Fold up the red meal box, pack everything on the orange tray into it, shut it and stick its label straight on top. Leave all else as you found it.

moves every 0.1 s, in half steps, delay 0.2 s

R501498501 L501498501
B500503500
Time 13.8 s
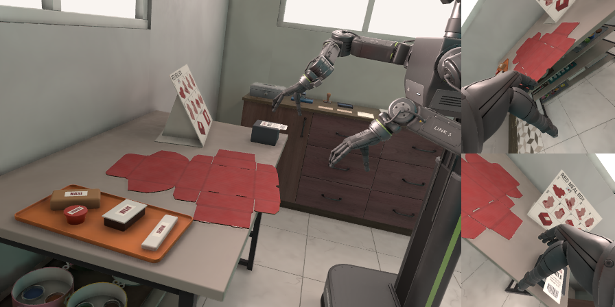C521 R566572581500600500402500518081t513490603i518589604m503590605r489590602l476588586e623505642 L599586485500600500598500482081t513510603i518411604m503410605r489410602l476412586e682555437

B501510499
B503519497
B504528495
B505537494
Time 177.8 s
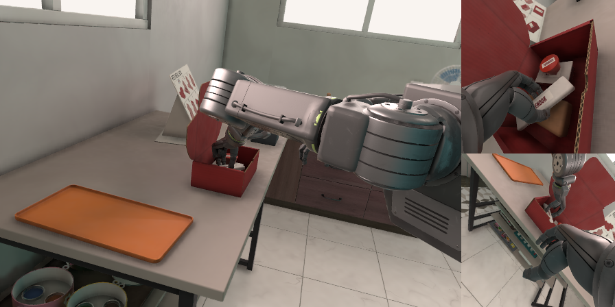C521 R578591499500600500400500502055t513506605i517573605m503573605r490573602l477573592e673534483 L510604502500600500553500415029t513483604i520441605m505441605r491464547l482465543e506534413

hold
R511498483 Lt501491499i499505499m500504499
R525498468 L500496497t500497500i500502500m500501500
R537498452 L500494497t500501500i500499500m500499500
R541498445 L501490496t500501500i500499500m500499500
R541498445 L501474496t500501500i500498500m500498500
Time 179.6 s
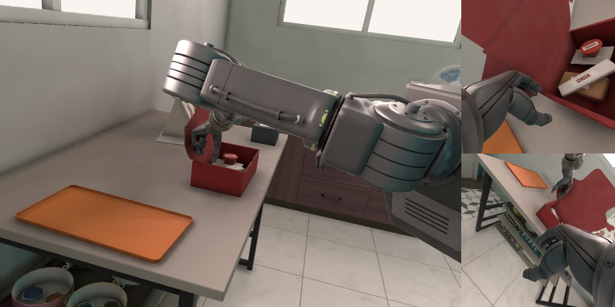C521 R588591486500600500400500502055t513506605i517573605m503573605r490573602l477573592e684534478 L494588478500600501569501427047t512491605i520431606m505432606r492466555l482467548e490522390

L451490426499482501500l500500501
L470494453l500500501
L487496476
L497498492
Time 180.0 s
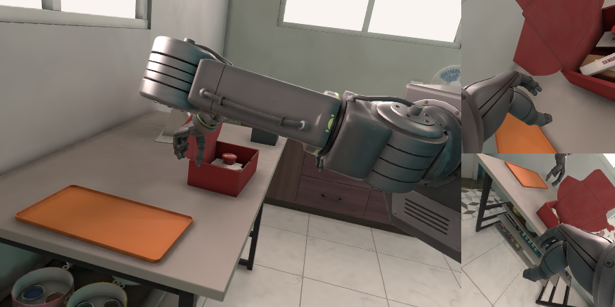C521 R588591486500600500400500502055t513506605i517573605m503573605r490573602l477573592e684534478 L484586463500600501578501437048t512491605i520431606m505431606r492466555l482467549e485521376

hold
hold
hold
Rt500499500i500501500
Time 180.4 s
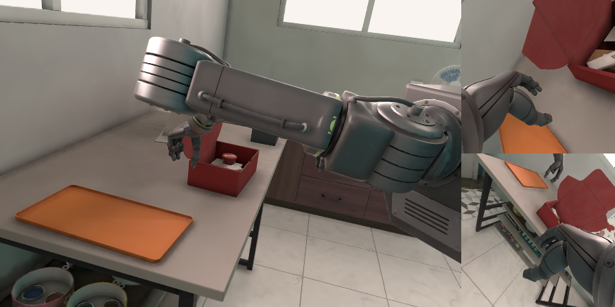C521 R588591486500600500400500502055t513506605i517573605m503573605r490573602l477573592e684534478 L482585460500600500579500438048t512491605i520431606m505431606r492466555l482467549e484521373

Rt500496500i501505500m500503500r500494499
Rt500490500i502510500m501508501r500477491l502486501
Rt500487499i502513499m501513500r501463472l505465489
Rt500488498i501508499m502513499r502469459l505461468
Ri501506499r502485465l502477459
Rm501504500r500497482
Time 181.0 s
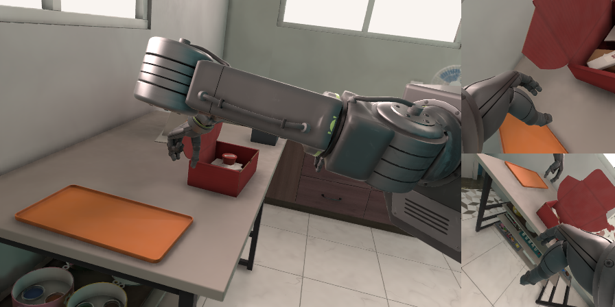C521 R588591486500600500400500502078t513494604i519585605m504584606r490541583l482544589e684534478 L482585460500600500579500438048t512491605i520431606m505431606r492466555l482467549e484521373

Rt500499500r500500495l500503488
Rr500500498l500502496
Rl500501497
R501494499e494488503 L501494499
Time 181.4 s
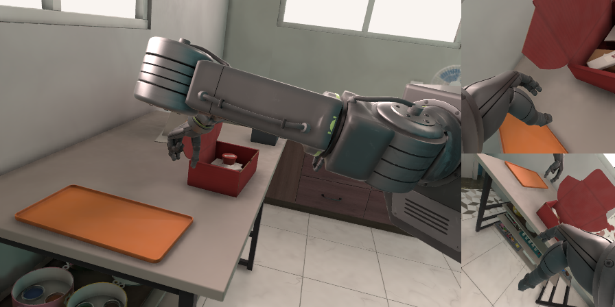C521 R588591486500600500400500502081t513489603i520589604m506590605r491533557l482532552e684534478 L482585460500600500579500438048t512491605i520431606m505431606r492466555l482467549e484521373

R501482499e496478502 L501480499e502480504
R500462497e499464501 L501462499e500464503
R501448496e499452501 L501446499e500450503
R503440497e499444501 L501440496e500444503
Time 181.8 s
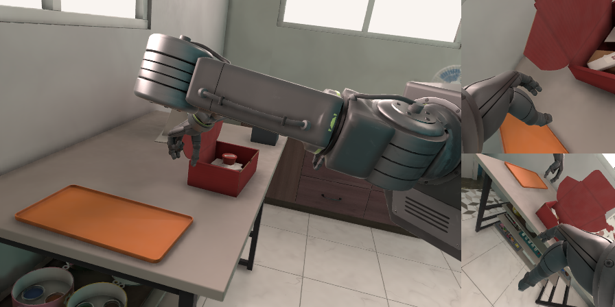C521 R588589486500600500400500502081t513490603i520589604m506590605r492533556l482533550e684532478 L482584460500600500579500438048t512491605i520431606m505431606r492466555l482467549e484520373

R501444499e499444501 L500442497e500444503
R501454499e496452502 L500454497e502452504
R500472497e496470502 L501472499e502470507
R501488499 L501488499
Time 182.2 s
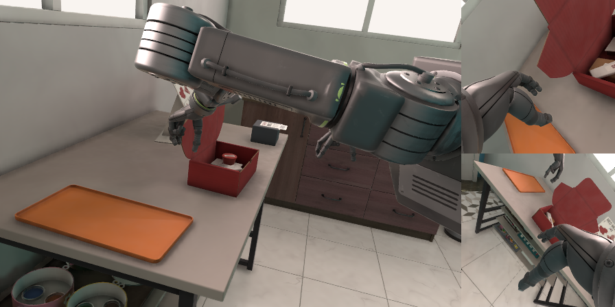C521 R588579486500600500400500502081t513490603i520589604m506590605r492533556l482533550e684523478 L482574460500600500579500438048t512491605i520431606m505431606r492466555l482467549e484511373

hold
hold
hold
hold
B502496504
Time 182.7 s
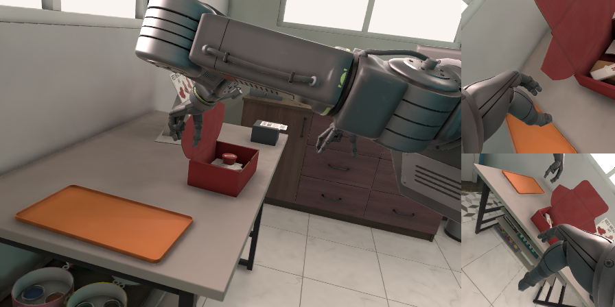C521 R588577486500600500400500502081t513490603i520589604m506590605r492533556l482533550e684520478 L482572460500600500579500438048t512491605i520431606m505431606r492466555l482467549e484507374

B505489512
B509481521
B514473530
B518466538
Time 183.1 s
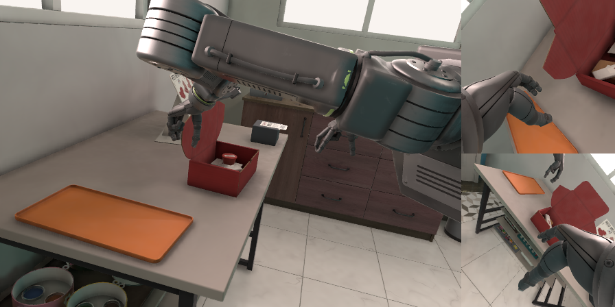C521 R587577488500600500400500500081t513490603i520589604m506590605r492533556l482533550e684520481 L481572459500600500580500440048t512491605i520431606m505431606r492466555l482467549e486507373

B521459546
B524453553
B528449558
B530446562
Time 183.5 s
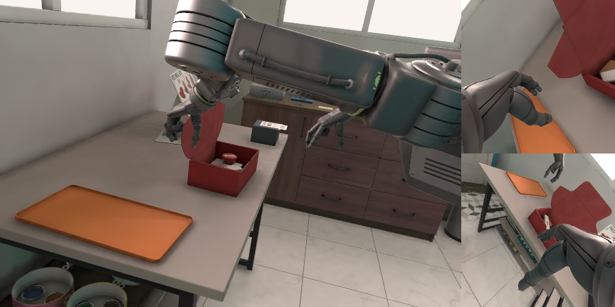C521 R582577500500600500401500487081t513490603i520589604m506590605r492533556l482533550e679520502 L481572458500600500587500451048t512491605i520431606m505431606r492466555l482467549e494507373

B531443565
B533440568
B534440569
B533440568
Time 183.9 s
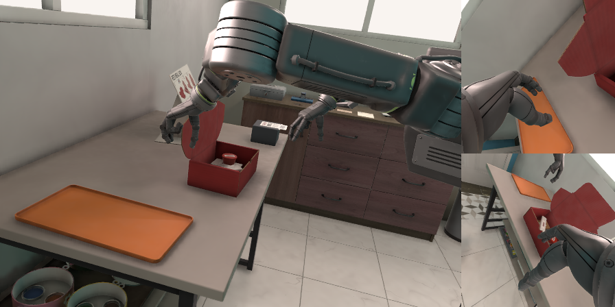C521 R570577516500600500405500468081t513490603i520589604m506590605r492533556l482533550e666520536 L479572455500600500595500469048t512491605i520431606m505431606r492466555l482467549e509507374

B531442566
B530445564
B528448559
R500498494 B526452554
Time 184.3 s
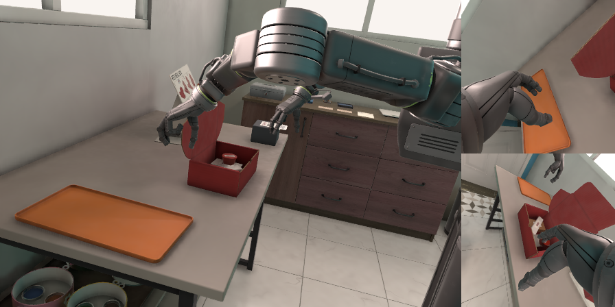C521 R555577530500600499414500449081t513490603i520589604m506590605r492533556l482533550e644520569 L479571452500600500599500489048t512491605i520431606m505431606r492466555l482467549e524507379

B522458548
B519465540
B515471532
B511479524
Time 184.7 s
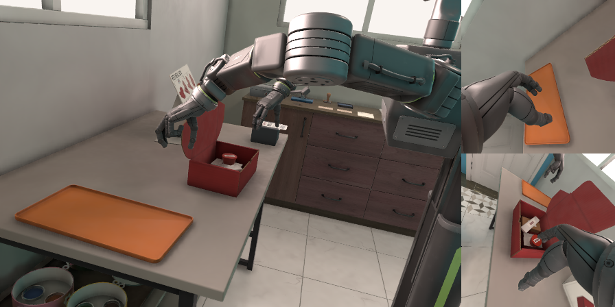C521 R542577539500600499423500436081t513490603i520589604m506590605r492533556l482533550e622520593 L478572450500600500600500505048t512491605i520431606m505431606r492466555l482467549e536507384

B506487515
hold
hold
hold
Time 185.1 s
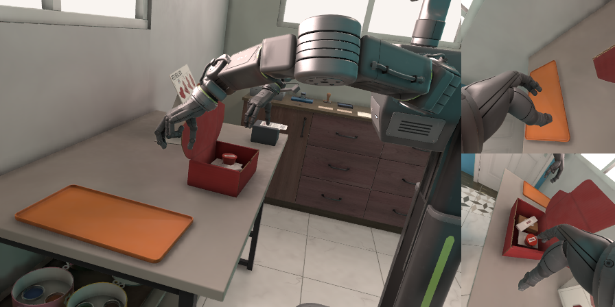C521 R536577541500600499427500432081t513490603i520589604m506590605r492533556l482533550e610520602 L478572448500600500599500511048t512491605i520431606m505431606r492466555l482467549e540507387

hold
hold
hold
hold
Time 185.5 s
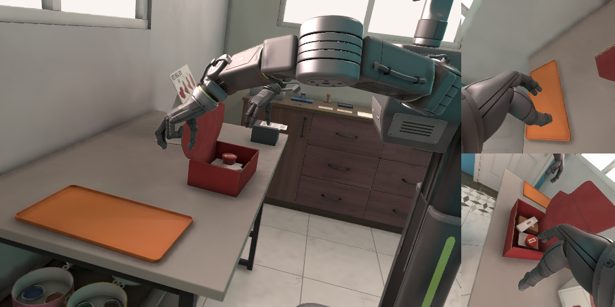C521 R536577541500600500427500432081t513490603i520589604m506590605r492533556l482533550e610520602 L478571448500600500599500511048t512491605i520431606m505431606r492466555l482467549e540507387

hold
hold
hold
hold
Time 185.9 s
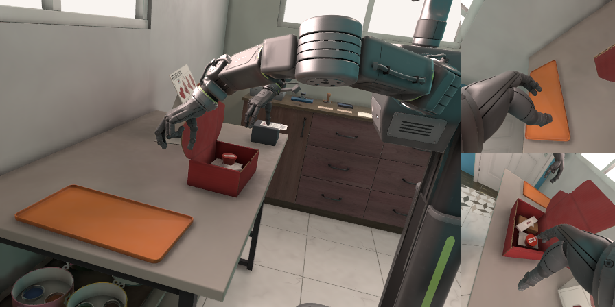C521 R536577541500600499427500432081t513490603i520589604m506590605r492533556l482533550e610520602 L478571448500600500599500511048t512491605i520431606m505431606r492466555l482467549e540507388

Le499514499
Le500538492
Le501558487
Re499500499 Le501564490
hold
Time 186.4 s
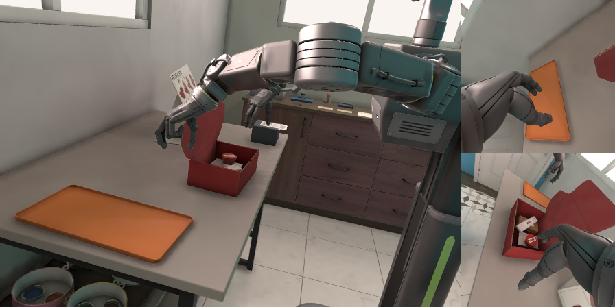C521 R536577541500600499427500432081t513490603i520589604m506590605r492533556l482533550e610520602 L478571448500600500599500511048t512491605i520431606m505431606r492466555l482467549e540509387

Re496502502 Le504568496
Le504574498
Le504582504
hold
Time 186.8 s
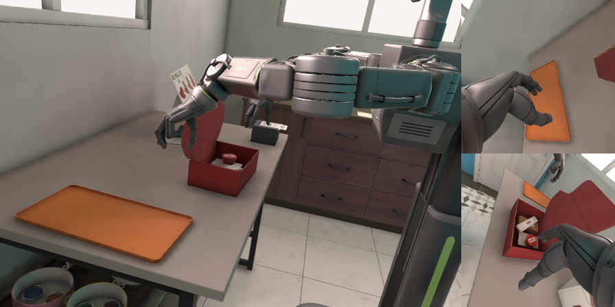C521 R536577541500600499427500432081t513490603i520589604m506590605r492533556l482533550e610520602 L478571448500600500599500511048t512491605i520431606m505431606r492466555l482467549e541519385

Le503532503
hold
hold
hold
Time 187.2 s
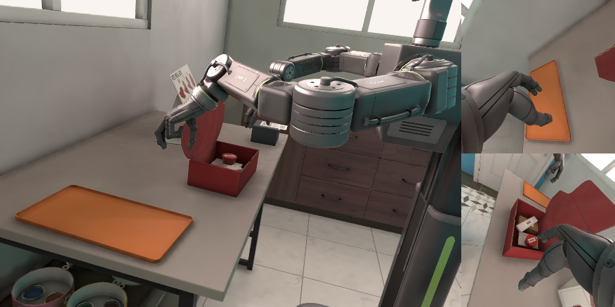C521 R536577541500600499427500432081t513490603i520589604m506590605r492533556l482533550e610519602 L478571448500600500599500511048t512491605i520431606m505431606r492466555l482467549e542529385

hold
Re499510499
Re501528499
Re504544498
Re506552497
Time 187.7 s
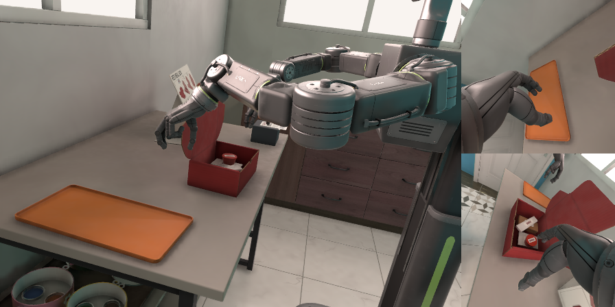C521 R536577541500600500427500432081t513490603i520589604m506590605r492533556l482533550e610520602 L478572448500600500599500511048t512491605i520431606m505431606r492466555l482467549e542530385

Re507558496
Re507562493
Re504560490
Re505560489
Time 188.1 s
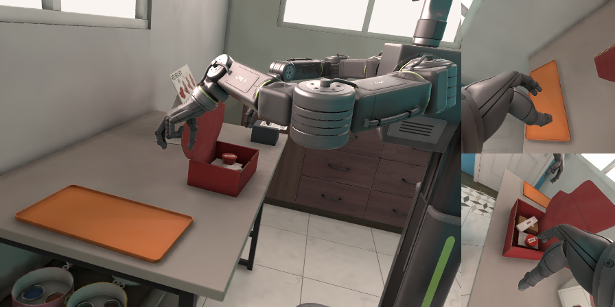C521 R536577541500600500427500432081t513490603i520589604m506590605r492533556l482533550e612528602 L478572448500600500599500511048t512491605i520431606m505431606r492466555l482467549e542530385

hold
hold
hold
hold
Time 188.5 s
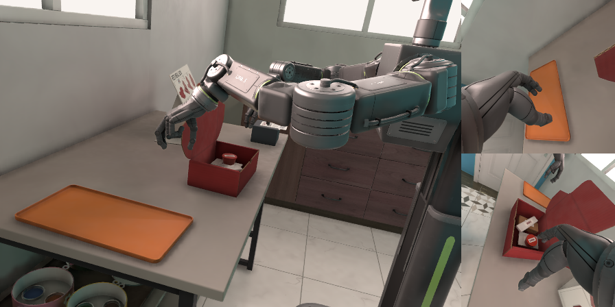C521 R536577541500600499427500432081t513490603i520589604m506590605r492533556l482533550e613537600 L478572448500600500599500511048t512491605i520431606m505431606r492466555l482467549e542530385

R500496500500496503500t500501501i500498501m500498500 L504496504500510503500t500499500i500501500m500501500
R497494500500492506500t500507501i500493501m500493500 L507494507499520507500t500496500m500502500e504484490
R496490502500486508500t500512501i500488501m500488500 L512494511499530510500t500499500m500501500e509480481
R493488502502484510500t500512501i500488500m500488500 L514492514499536510500e511488483
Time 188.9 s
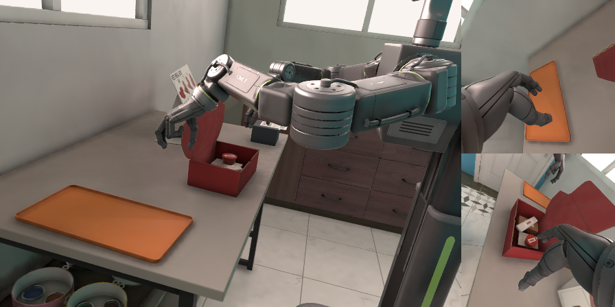C521 R536577541499600499428499431081t513490603i520588605m505589605r492533556l482533550e613538600 L479571448499600500600501508047t512491605i520431606m505431606r492466555l482467549e542530385

R493486502500482511500i500489500m500488500 L515492517497542511500e515496478
R492488503500480511500t500504499i500496500m500494500 L515492517499544513500
R492488503500480511500t500504498i500495500m500495500 L513492515499544513500
R492488503500480511500t500498500i500499500m500498500 L515490517499544513500
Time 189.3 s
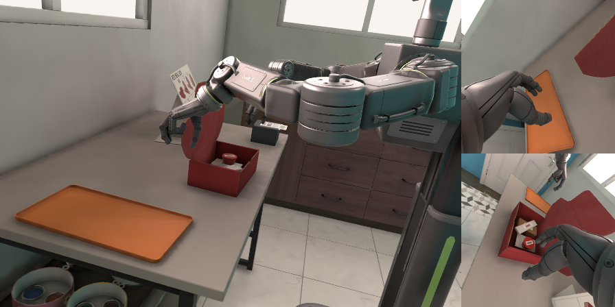C521 R534575541493600499435495424057t513504606i520573605m505573605r492533556l482533550e613538600 L480570451492600499599507486045t512489605i520431606m505432606r492466555l482467549e544527382

R493486502500480511500t500504500i500495499m500495499r500501499l501500499 L515490517499544513500
R493486502500480511500t500504500i500498500m500498500r500501500l501500500 L515492517499544513500
R492486503500480511500t500503500 L513492515499544513500
R492488503502480513500 L513492515499544513500
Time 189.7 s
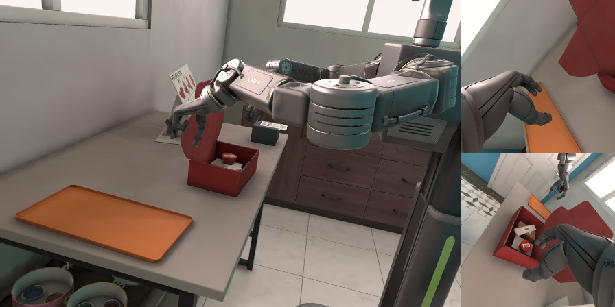C521 R532573542487599498445492417050t513506605i520569605m505569605r492534555l482533550e613538600 L482569454485599501591514460046t512490605i520431606m505432606r492466555l482467549e547527378

R492488503502480513500t500505500i500497500m500497500l500500499 L513490515499544513500
R493488502500480511500t500501500i500500499m500499500l500499500 L515490517498544514500
R492488503500480511500t500503500i500499500m500498500l500499500 L515490517498544514500
R492488503500480511500t500500499i500502500m500501500 L513492515499544513500
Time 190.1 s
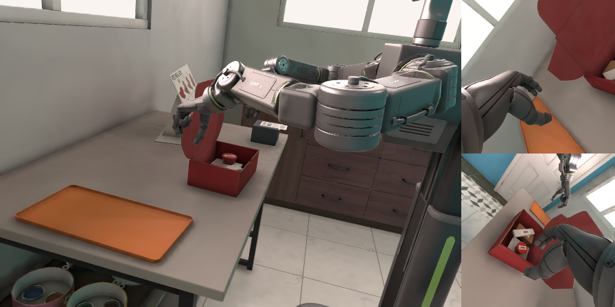C521 R530571542480598497457489411045t513510605i520567605m505567605r492534555l482533550e612538600 L484568457478597505576520438046t512490605i520431606m505432606r492466555l482467549e549527375

R492486503500480511500 L513492515499544513500
R492486503500480511500t500499500l500501500 L513492515499544513500
R492488503500480511500m500501500 L513492515499544513500
R492488503500480511500 L513492515499544513500
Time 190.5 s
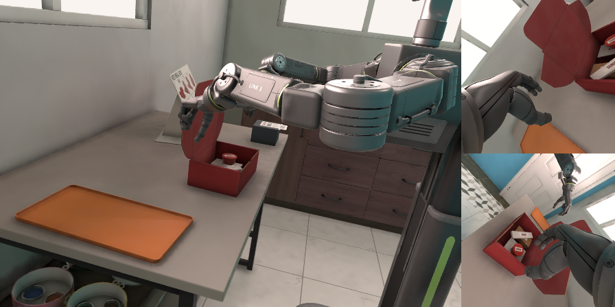C521 R528569543474596494469486406045t513510604i520569605m505568605r492534555l482532550e611538599 L486566460472596510555525420046t512490605i520431606m505432606r492466555l482467549e550526374

R493488502500480511500 L513492515499546513500
R493488502502480513500 L513490515499546513500
R492486503502480513500 L513490515498544514500
R492486503502480510500 L513492515498544514500
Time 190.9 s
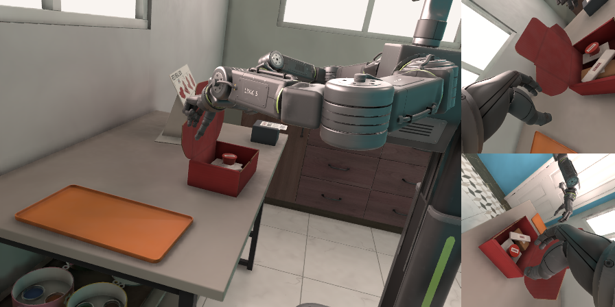C521 R526567543469595491481485403047t513510605i520569605m505569605r492534556l482533550e609539599 L488565463469593517529527408046t512490605i520431606m505432606r492466555l482467549e551526374

R492488503502482510500 L515492517498544514500
R492488503500482511500 L512492517499544513500
R492488503500480511500 L512490517499546513500
R493486504500480511500 L512490517499546513500
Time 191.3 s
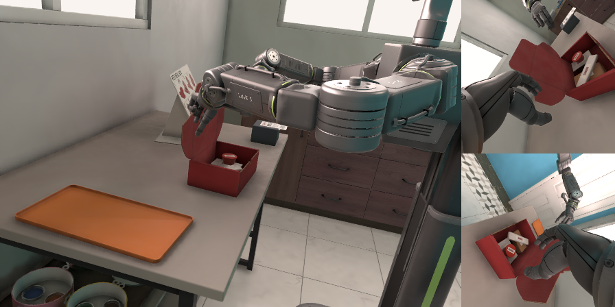C521 R524565544464592488494485401047t513510605i520569605m505569605r492534556l482533550e607540598 L489564466467591525502527404046t512490605i520431606m505432606r492466555l482467549e549527375

R492488503500480511500 L513490515499546513500
R492488503500480511500 L513492515498544514500e481508526
R492488503502480513500 L513492515498544514500e479506527
R492486503502480513500 L512492517498544514500e477502530
